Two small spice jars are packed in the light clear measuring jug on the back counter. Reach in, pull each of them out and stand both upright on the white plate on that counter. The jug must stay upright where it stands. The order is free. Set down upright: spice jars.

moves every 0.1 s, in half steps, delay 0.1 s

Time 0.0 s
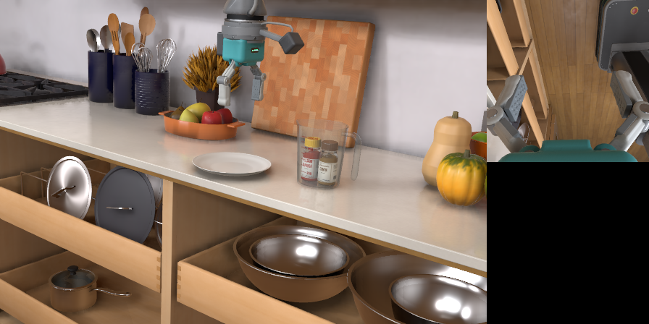C515 R498536482500600500438500421070e474487478

hold
R500504500
R500518500e500518500
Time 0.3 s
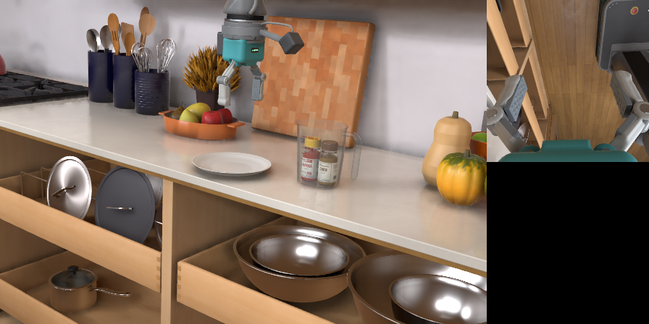C515 R498536482500600500438500421070e474487478

R500536500e500534500
R500550500e500544500
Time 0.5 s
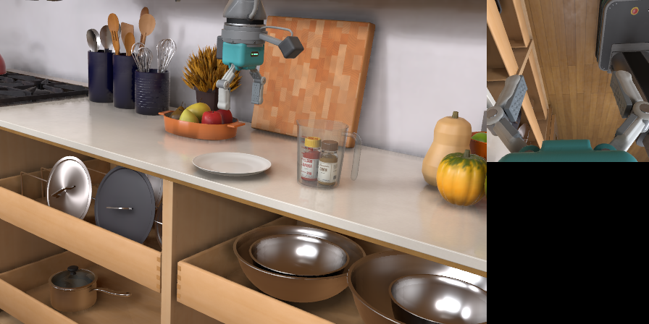C515 R498538482500600500438500421070e474488478

R500556500e500546500
R500556500e500544500
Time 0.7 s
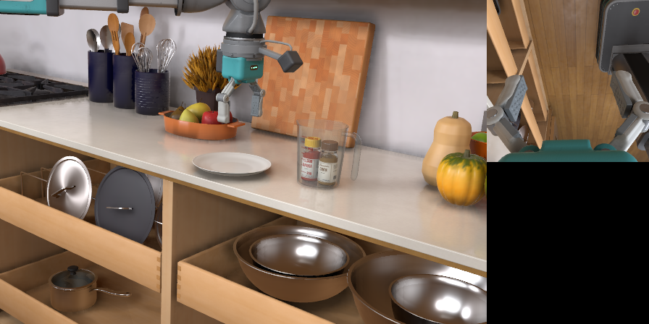C515 R498543482500600500438500421070e474493478

R500552500e500544500
R500542500e500542500
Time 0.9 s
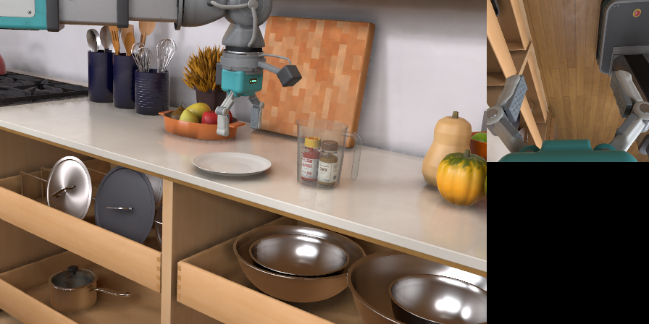C515 R498548482500600500438500421070e474498478

R500524500
hold
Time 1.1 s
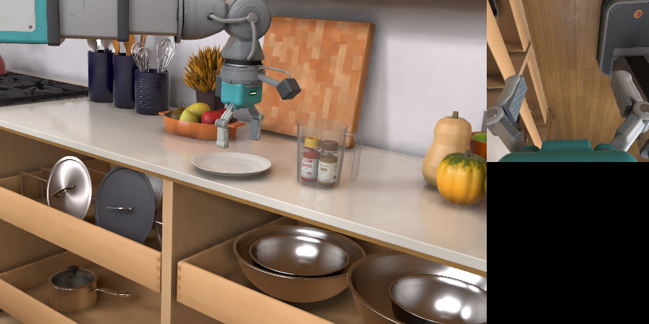C515 R498553482500600500438500421070e474503478

hold
hold
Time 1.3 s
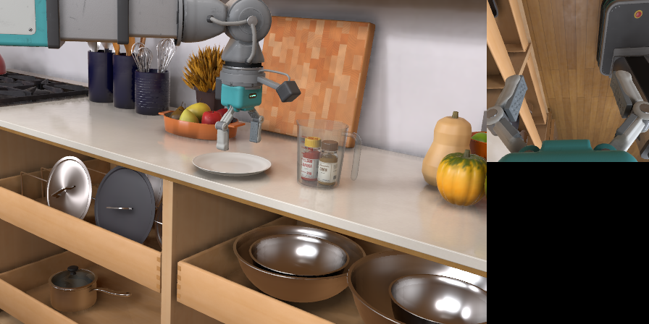C515 R498553482500600500438500421070e474504478

hold
R509500530500500500481
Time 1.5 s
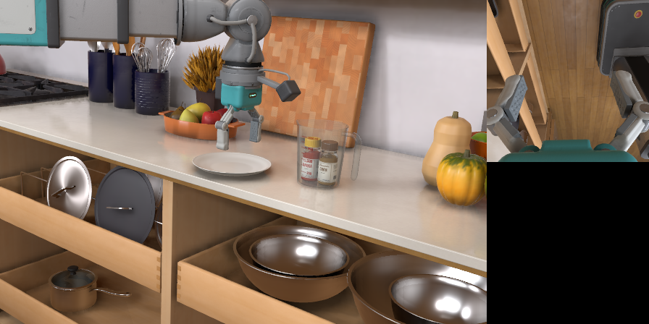C515 R498553482500600500438500421070e474504478

R521500560
R533500584
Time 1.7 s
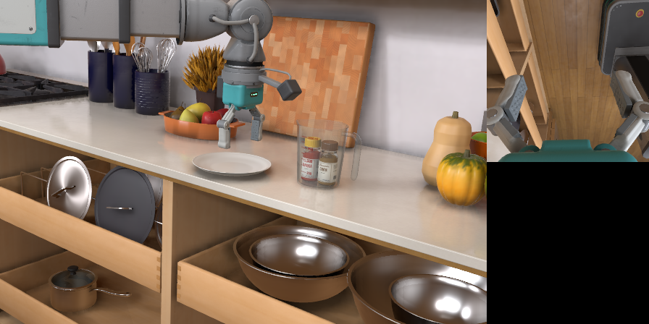C515 R499553486500600500438500421069e475504480

R535500595
R536498599
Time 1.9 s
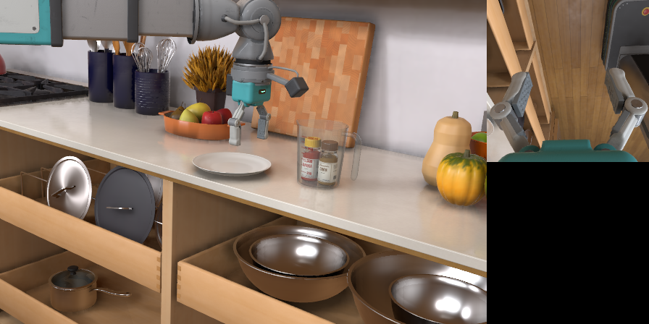C515 R503553496500600500438500421058e478504487

R534500599
R536500599
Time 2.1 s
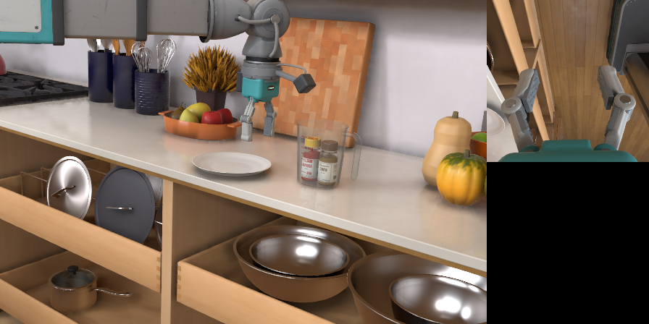C515 R507552507500600500438500421051e483504497

R536500599
R536498599
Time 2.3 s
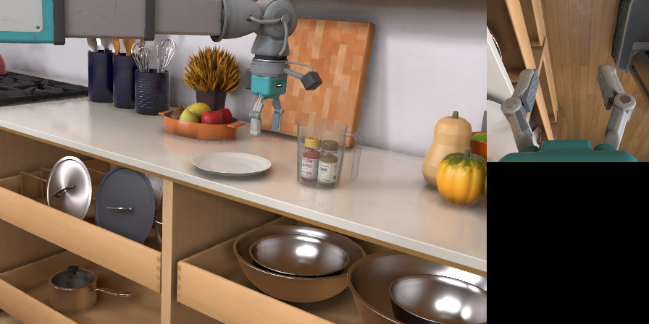C515 R510553517500600500438500421051e487504506

R534498599
R535500597
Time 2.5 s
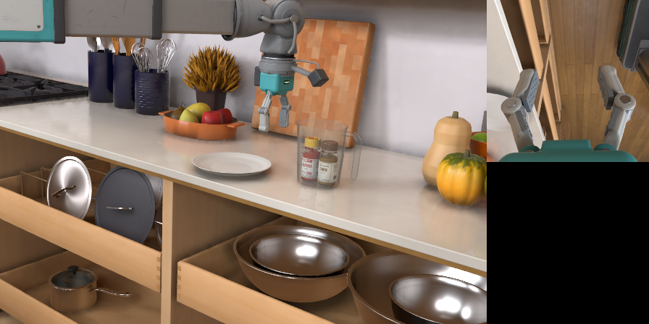C515 R514552528500600500438500421051e491504516

R536500599
R536500599
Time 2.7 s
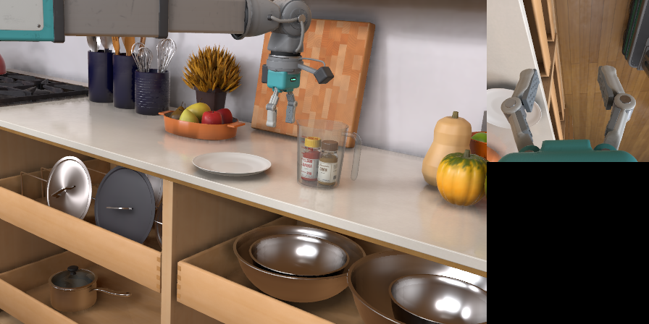C515 R518553539500600500438500421051e496504526

R536500599
R535500597
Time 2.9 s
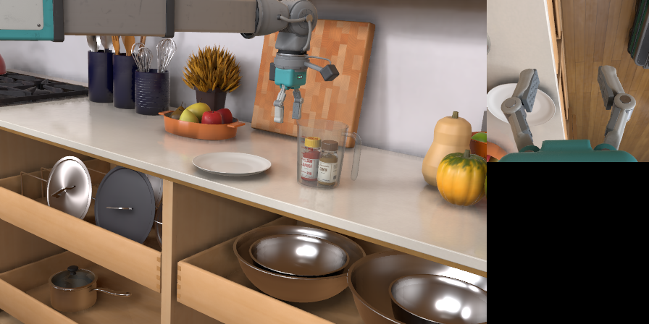C515 R522553549500600500438500421051e500504536

R534500599
R536498599
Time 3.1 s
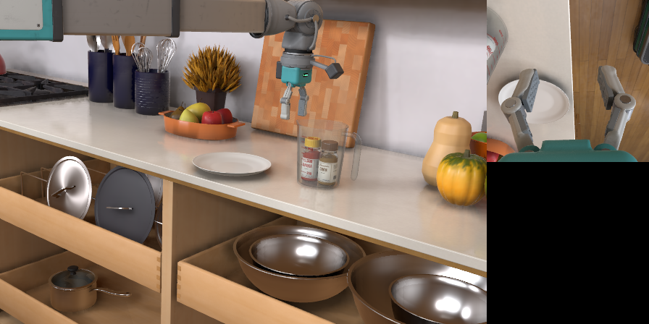C515 R526553560500600500438500421051e504504545

R536498599500498500500
R537500597
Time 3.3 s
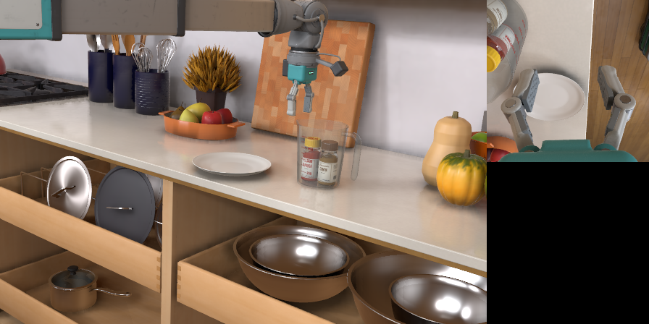C515 R530552571500600500438500421051e509504556

R534500599
R535500595
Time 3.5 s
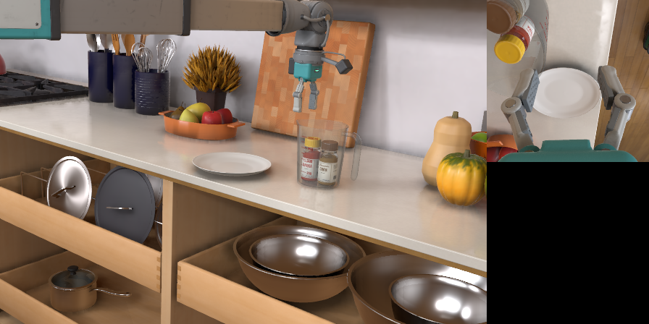C515 R534553581500600499439499421051e513504566

R532498588
R525498569
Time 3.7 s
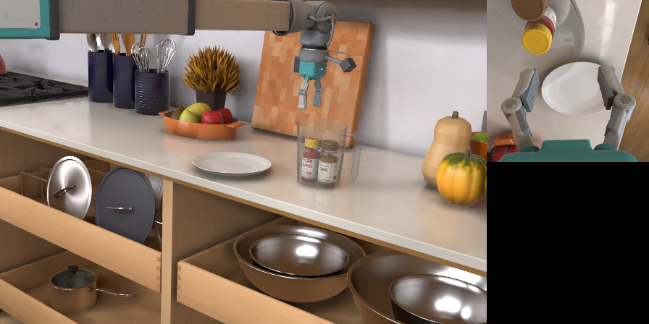C515 R538553591500600499439499421051e517504576

R516500549
R508500526
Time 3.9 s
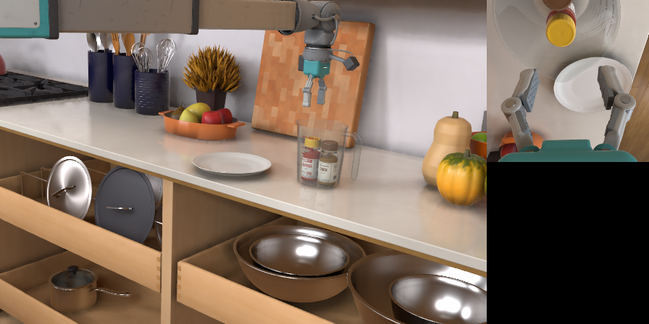C515 R540553598500600499439499421051e521504583

hold
hold
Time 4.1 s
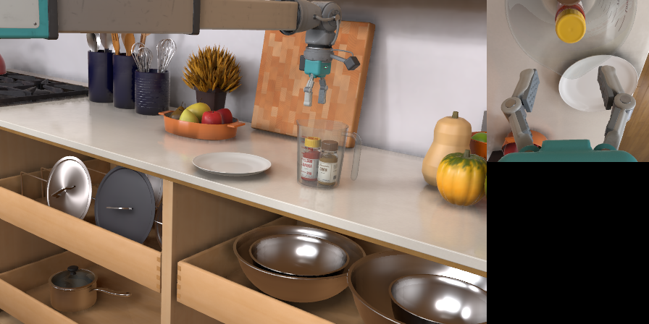C515 R541553601500600500439499421051e522504587

hold
R501500492
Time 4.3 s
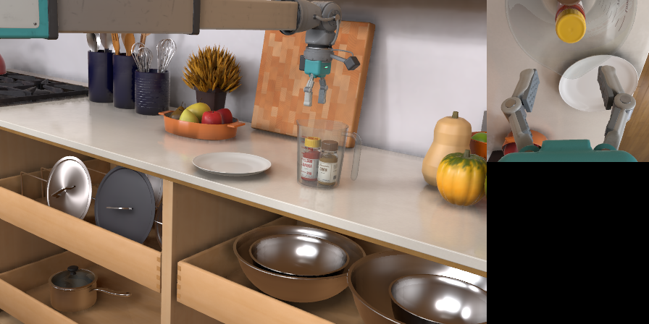C515 R541553600500600500439500421051e522504587

R502500486502502498500
R502500488
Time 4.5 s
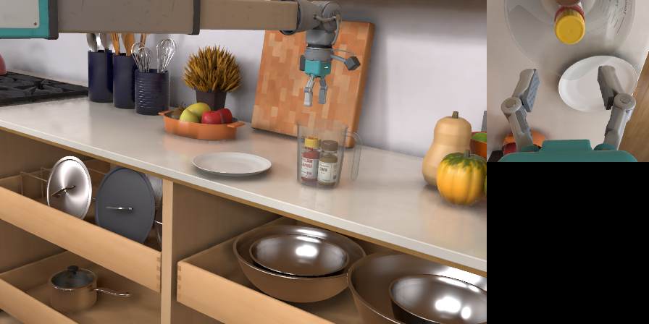C515 R541553600500600500439500421051e522504586

hold
hold
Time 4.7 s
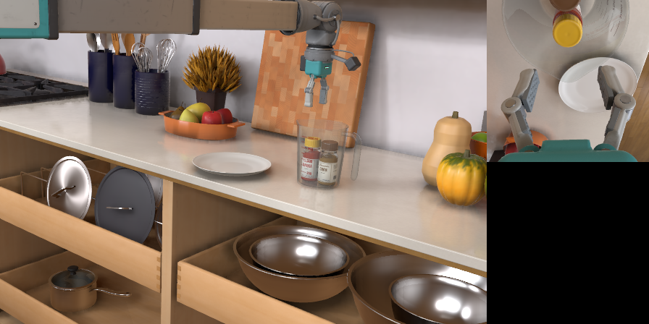C515 R541553598500600501438501421051e521504584

hold
R500508500e502508502
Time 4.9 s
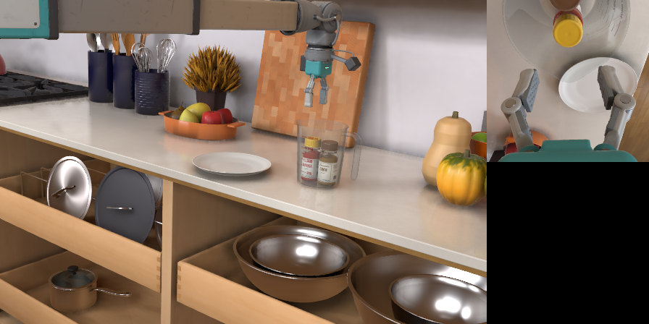C515 R541553599500600501438501421051e521504584

R500522500e500522502
R500538500e500536500
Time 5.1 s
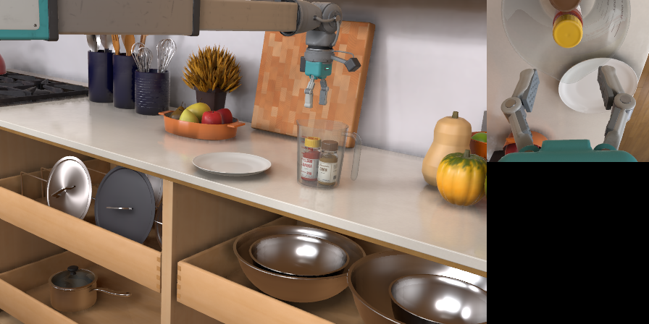C515 R541554599500600501438501421051e522504584

R500550500e500544500
R500560500e502546500
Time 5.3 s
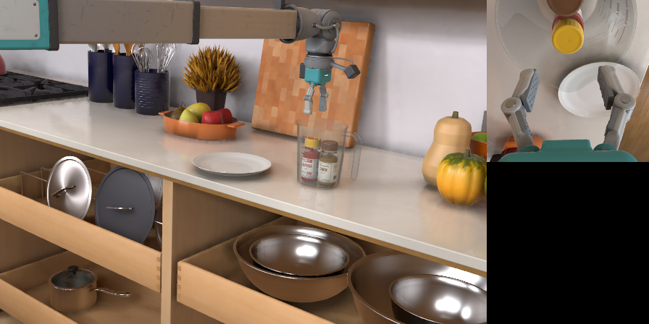C515 R541558599500600501438501421051e522508584

R500558500e502544500
R500556500e500544500
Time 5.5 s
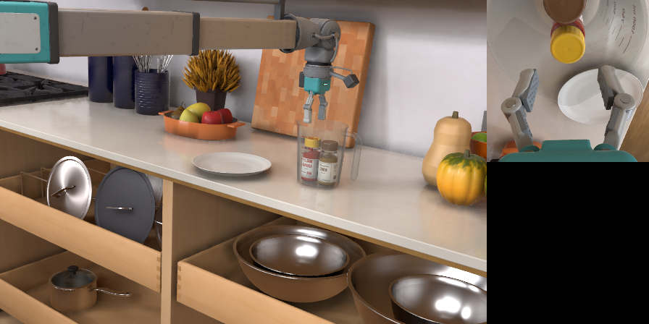C515 R542563599500600501438501421051e522513584

R500556500e500544500
R500556500e500544500
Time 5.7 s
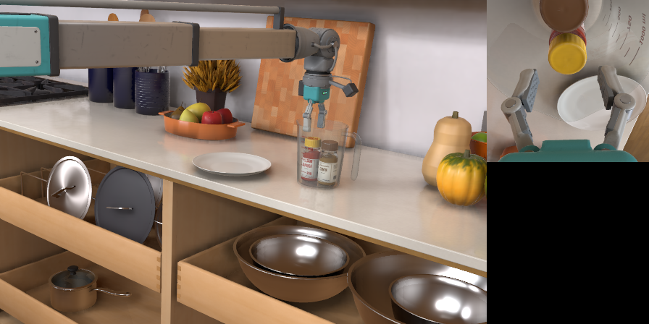C515 R542568599500600501438501421051e522518584

R500552500e500544500
R500542500e500544500
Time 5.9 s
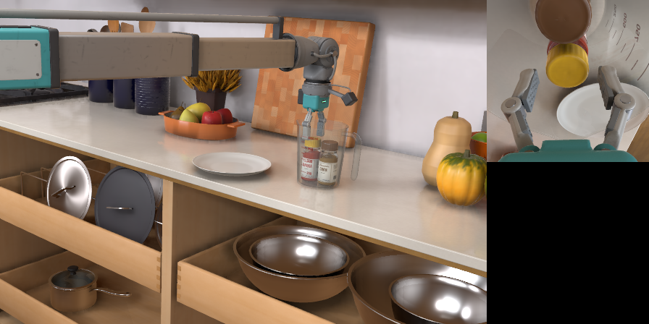C515 R542573599500600501438501421051e522523584

R500526500e500526500
hold
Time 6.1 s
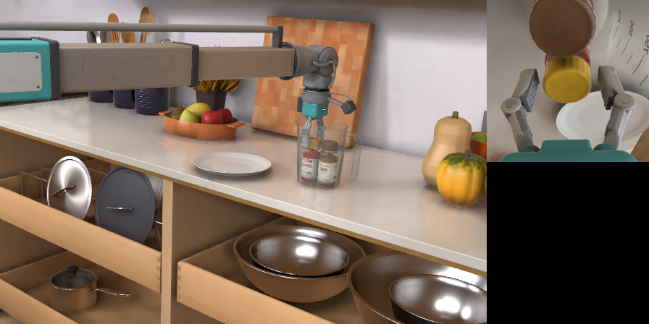C515 R542578599500600501438501421051e522528584

hold
hold
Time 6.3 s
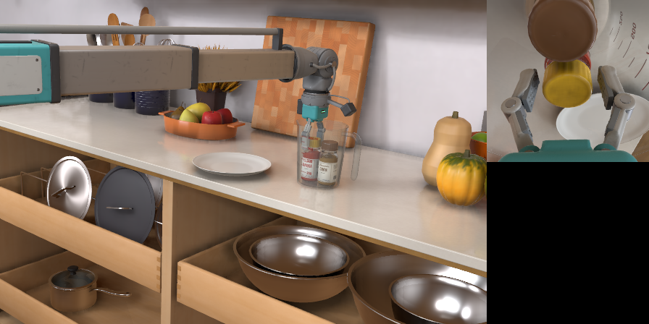C515 R542578599500600501438501421051e522529584

hold
R500500498500500500478
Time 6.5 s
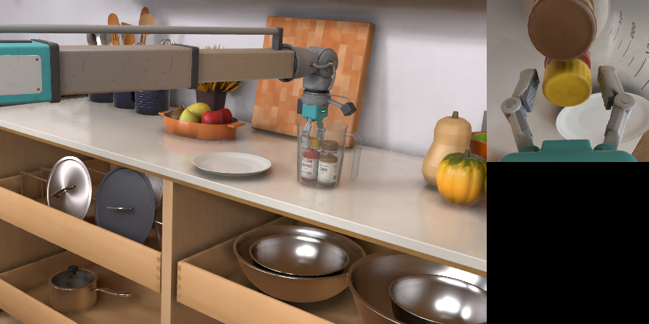C515 R542578599500600501438501421051e522529584

hold
R500500500
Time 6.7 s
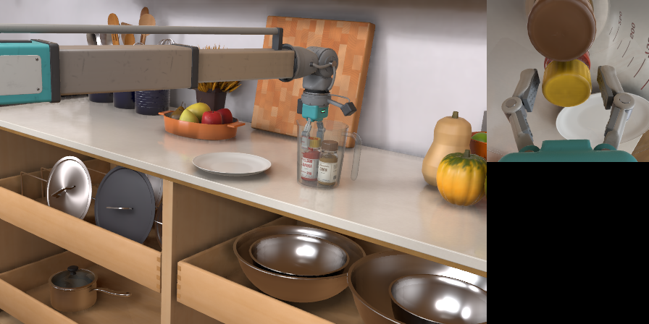C515 R542578598500600501438501421048e522529584

hold
hold
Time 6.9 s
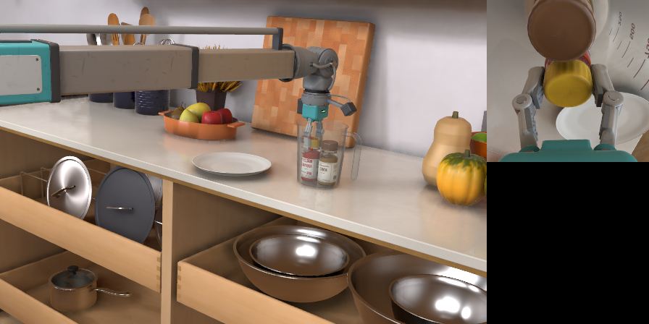C515 R542578598500600501438501421038e522529584

hold
hold
